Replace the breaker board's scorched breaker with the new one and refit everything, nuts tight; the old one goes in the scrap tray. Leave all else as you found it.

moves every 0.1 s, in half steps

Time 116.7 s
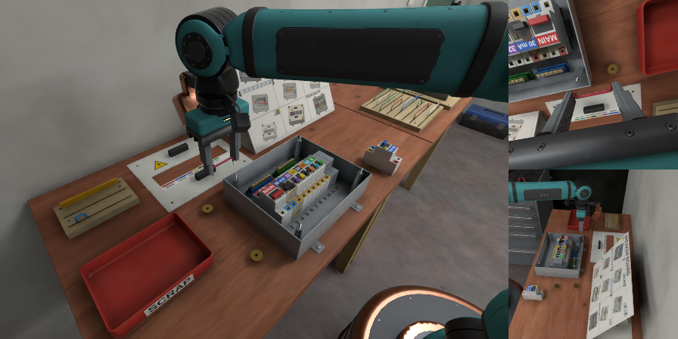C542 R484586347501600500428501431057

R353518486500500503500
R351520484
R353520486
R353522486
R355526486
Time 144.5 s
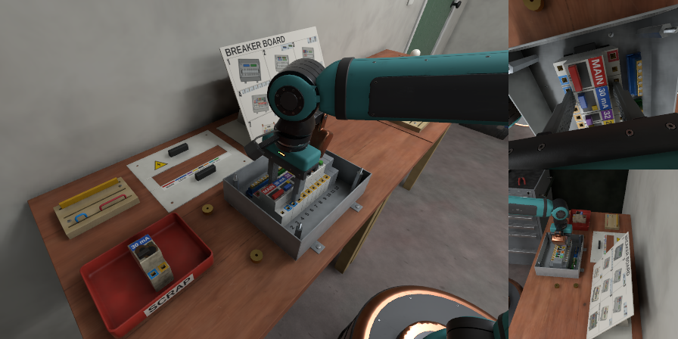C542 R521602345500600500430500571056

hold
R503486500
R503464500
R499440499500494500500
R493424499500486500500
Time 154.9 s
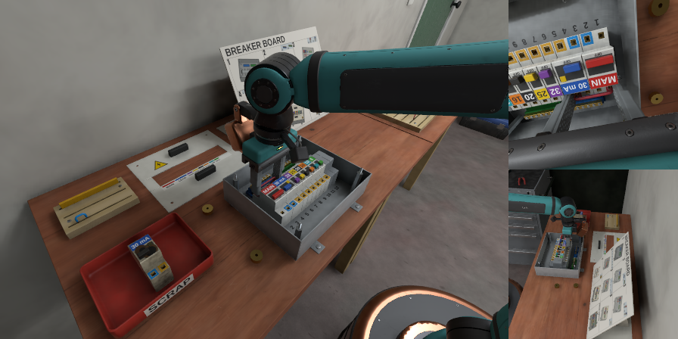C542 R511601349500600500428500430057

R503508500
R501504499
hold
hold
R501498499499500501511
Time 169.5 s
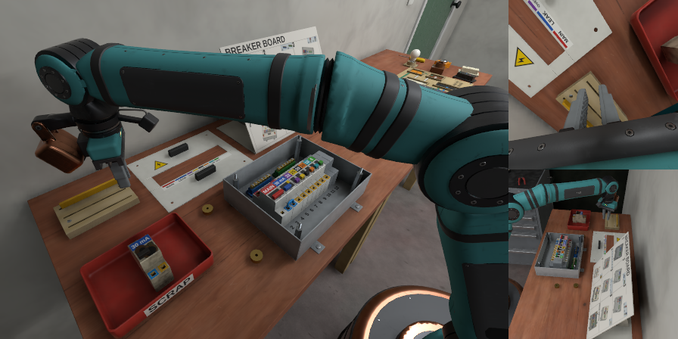C542 R431598346500600500538500407018

R365526515499450502500
R385522512499448502500
R413516509501448503500
R445508507502458501500
hold
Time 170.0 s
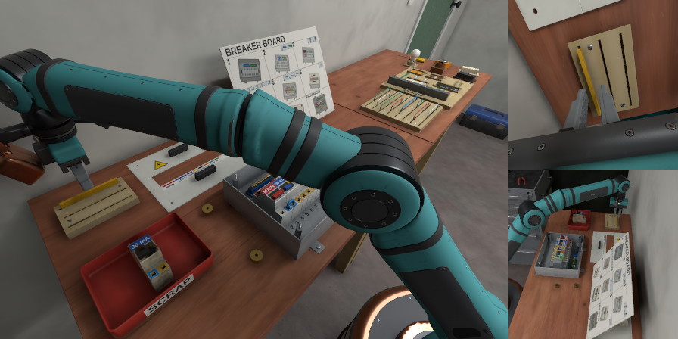C542 R410603348500600500568500427018

R493496502500490500500
hold
hold
R501498501
R503504503
R504516504
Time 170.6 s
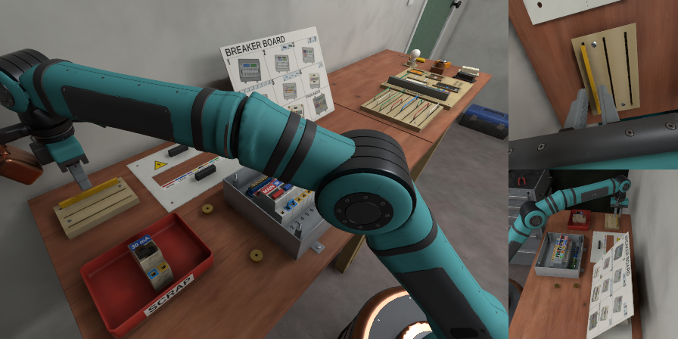C542 R410603348500600500570500428018

R504526504
R503530503
R501528501
R501520501
hold
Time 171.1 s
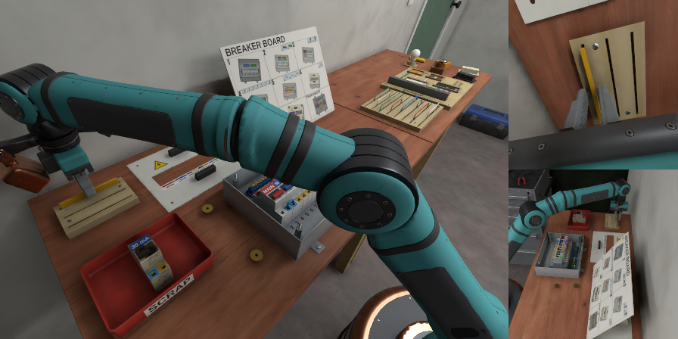C542 R410609349500600500570500428018

R503502500499500501500
R503498500
hold
R503498500500500500482
hold
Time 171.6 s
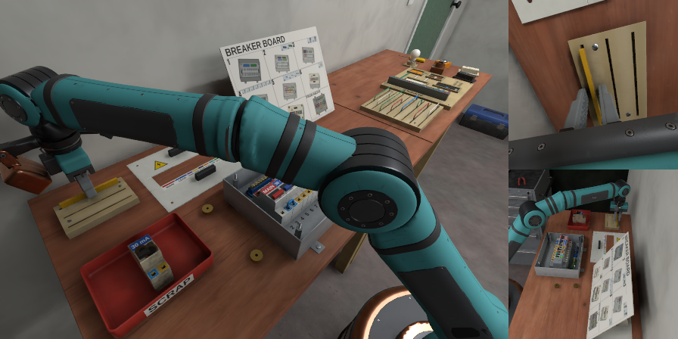C542 R410610348500600500570500428018

hold
hold
R501496501
R501492501
R503486503
R504480501
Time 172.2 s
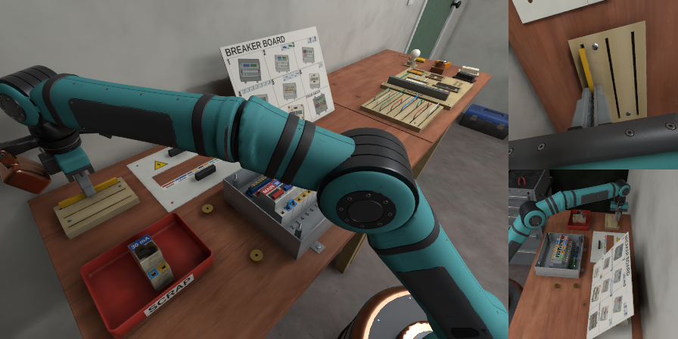C542 R410609349500600500570500428005

R504474501
R503470500
R503474500
R503482500
hold
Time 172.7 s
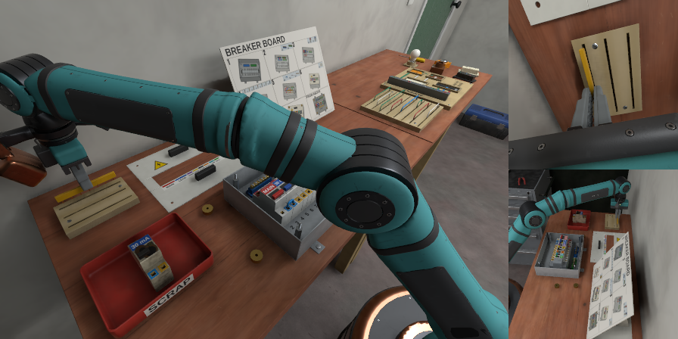C542 R410605349500600500570500428005

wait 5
R503496503
hold
hold
hold
R520484500
R542472499
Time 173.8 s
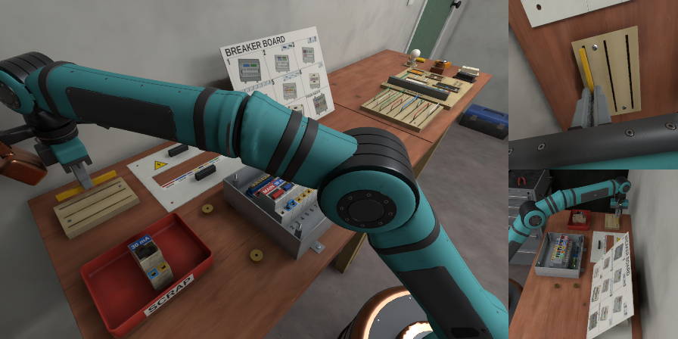C542 R411604349500600500570500428005

R581460500
R613458501
R637460502
R649462502
R651466502
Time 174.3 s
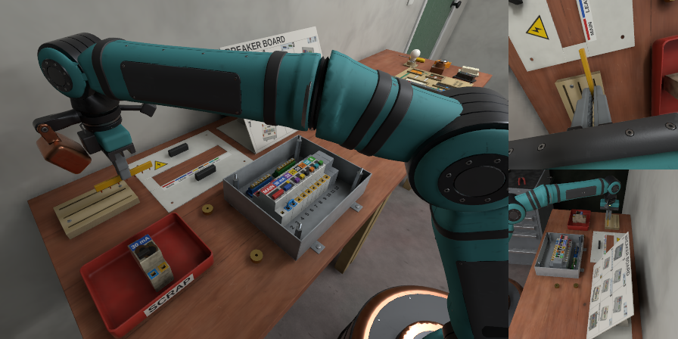C542 R437596349499600500570500428005

R651470502
R651470502
R651470499
R653470501
R653470501
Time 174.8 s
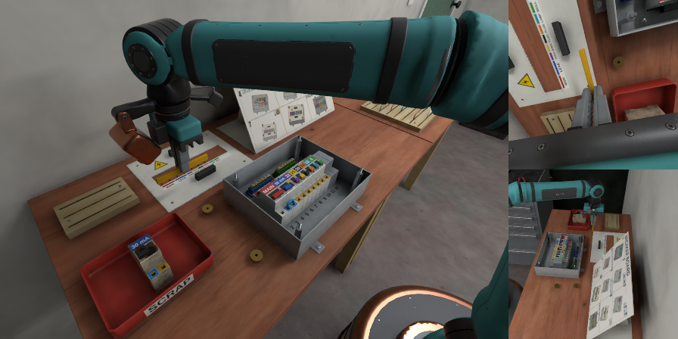C542 R466590349499600500570500428005

R650470501
R650470501
R650470501
R651470502
R650472501
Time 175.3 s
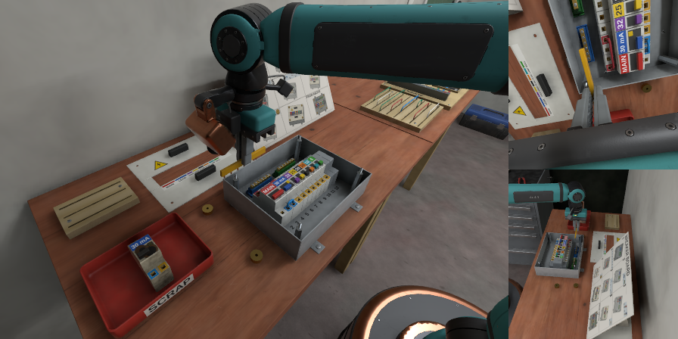C542 R502584350499600500570500428005

R653474501
R651478499
R650486501
R632502500
R606522500
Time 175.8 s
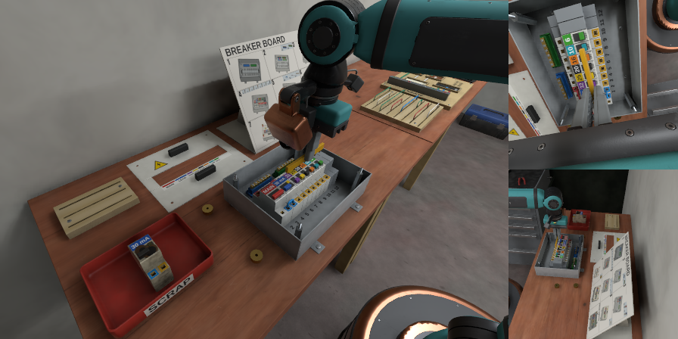C542 R533582350499600500570500428005

R566550500
R533568501
R510568498
R503554497
R501530499
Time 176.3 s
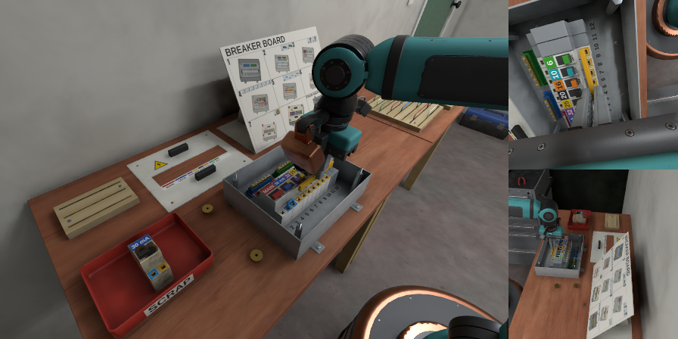C542 R539595350500600500570500428005

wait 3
R501498499
hold
hold
R500498497
hold
hold
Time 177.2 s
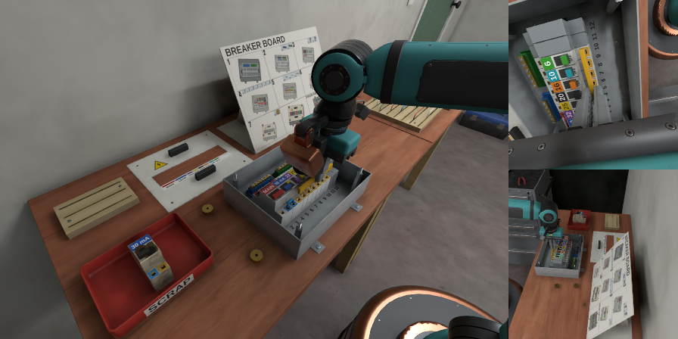C542 R538596350500600500570500428005

hold
R501502499
R504508499
R504514499
R503516500
R501516499
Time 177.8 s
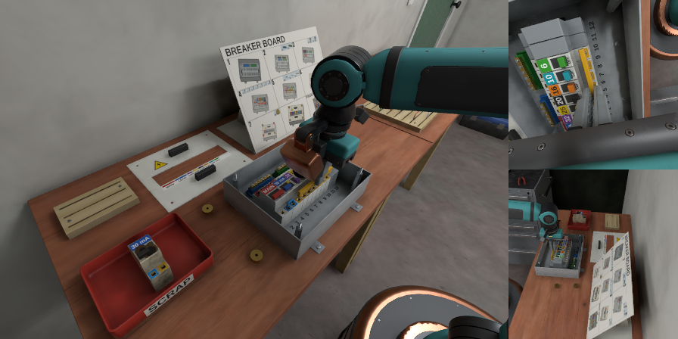C542 R539598350500600500570500428005

R501514499
R501512499
R501512499
R501510499
R501508499
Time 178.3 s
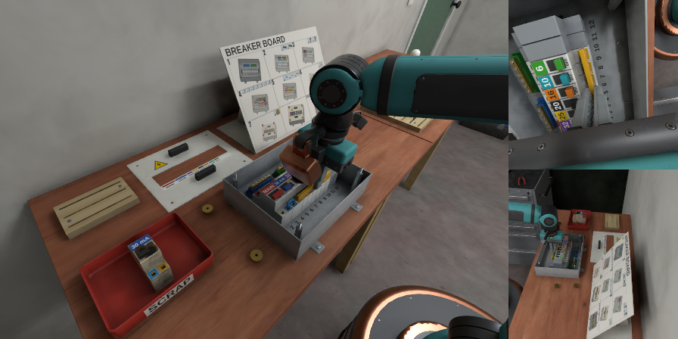C542 R539601350500600500570500428005

R501504499
hold
hold
R501500499500500500510
R501500499500500500505
R500498500
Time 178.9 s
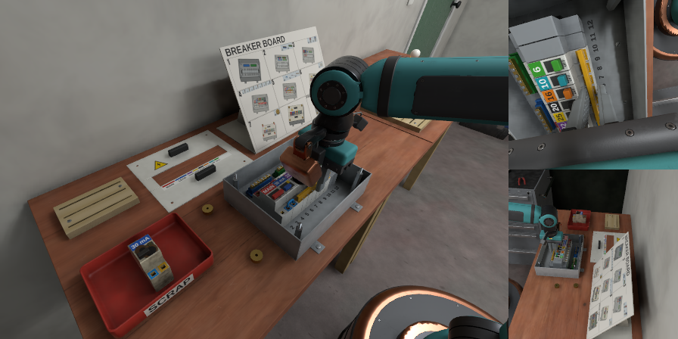C542 R539602349500600500570500428014

R499492501
R503484500
R503476500
R501468499
R501462499
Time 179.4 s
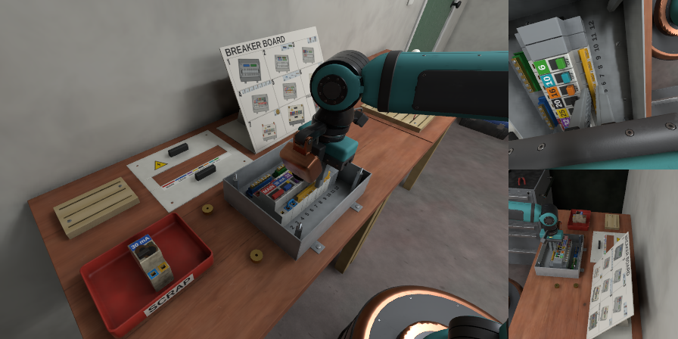C542 R539600350500600500570500428009

R501456499
R501456499
R501464499
hold
hold
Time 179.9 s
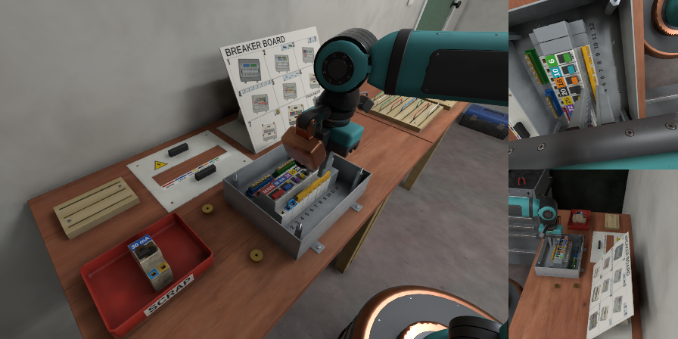C542 R539591350500600500570500428009

hold
hold
R480498506500500500527
R455500515
R417502528
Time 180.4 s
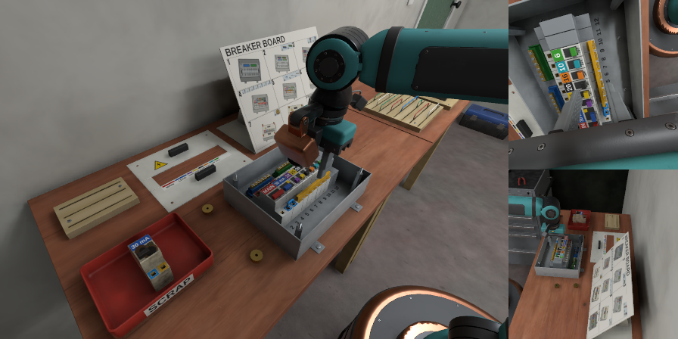C542 R536591351500600500569500428036

R388504539
R366506543
R358506546
R357506548
R357508548501500501500
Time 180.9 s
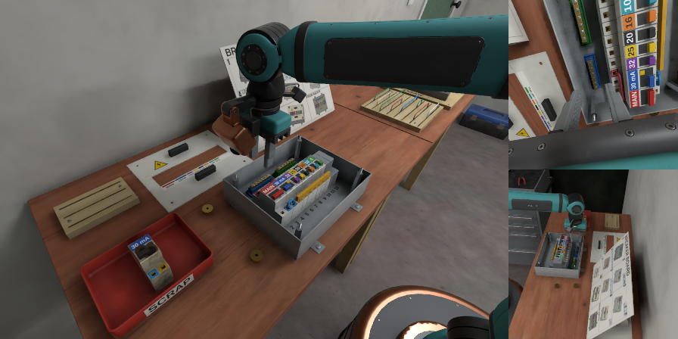C542 R505593361500600500570499428036

R357514548
R359524545
R371540542
R389556537
R425560525
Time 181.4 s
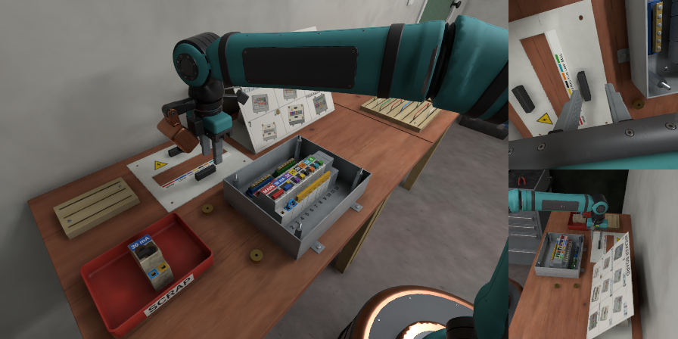C542 R478599370500600500569500428036

R458554512
R485534505
hold
hold
hold
R501498499
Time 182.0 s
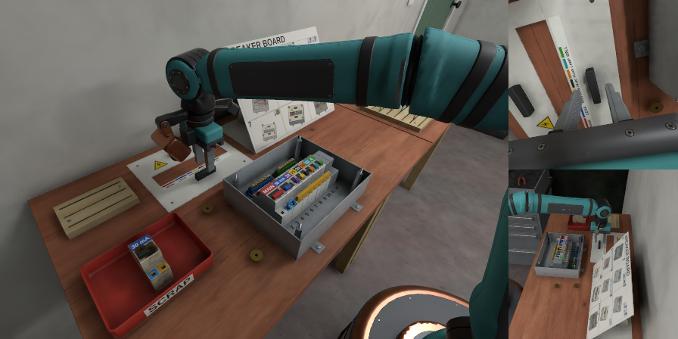C542 R473607372500600500569500428036

R501500499
R501514499
R500530497
R500536497
R501530499
R501520499
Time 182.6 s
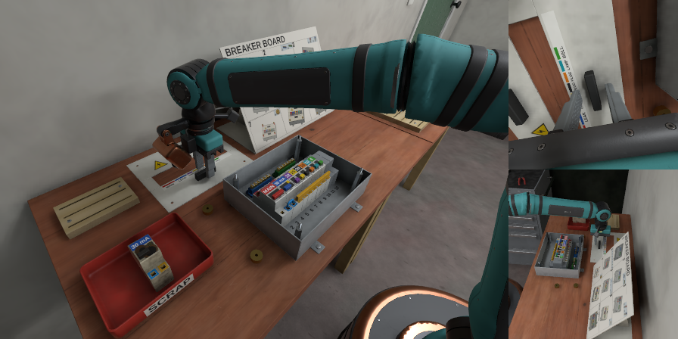C542 R473613372500600500569500428036

R501512499
hold
R501500499
R503498500500500500464
hold
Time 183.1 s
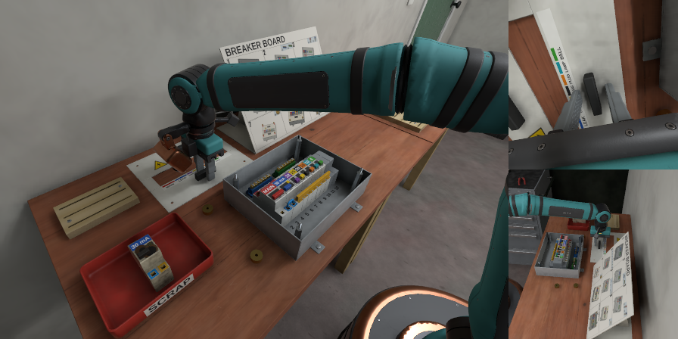C542 R473615371500600500569500428033

hold
hold
R501496499
R501492499
R501486499
R501476499
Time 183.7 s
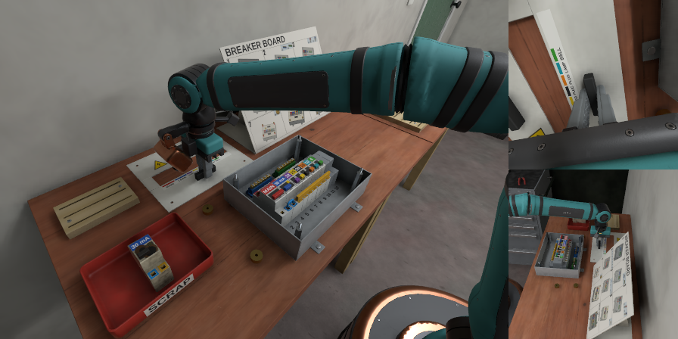C542 R473614372500600500569500428012

R501468499
R501472499
hold
hold
hold
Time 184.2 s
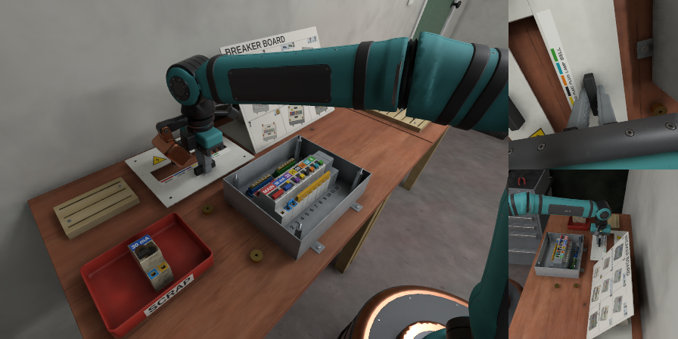C542 R473610371500600500569500428012

R503474497
R504448493501500501500
R511416480
R519398463
R534394441
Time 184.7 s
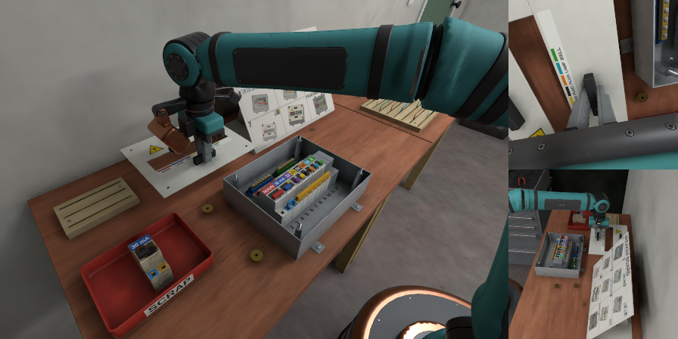C542 R475597367500600500569500428012

R548404421
R564424411
R575442405
R589460408
R600476413
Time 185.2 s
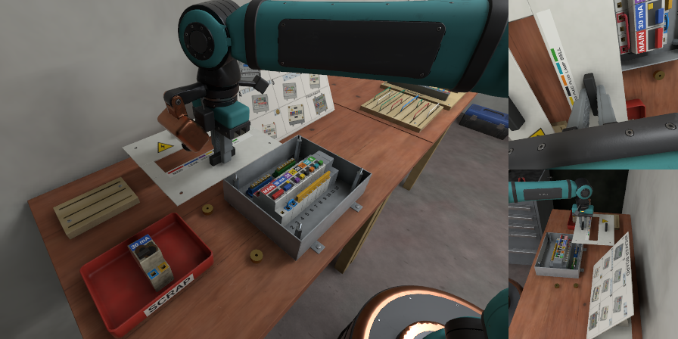C542 R487584350500600500569500428012

R612486427
R621494441
R628496460
R633500475
R634504493
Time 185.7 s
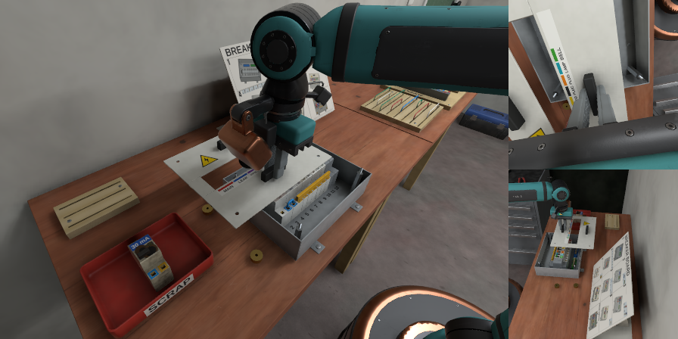C542 R516583338500600500569500428012

R634508508
R628516520
R616524526
R587532523
R554536516
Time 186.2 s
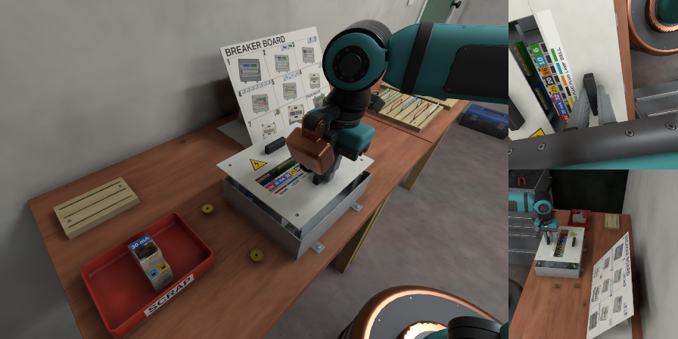C542 R539587342499600500569500428012

R526526508
hold
hold
hold
hold
R500502500
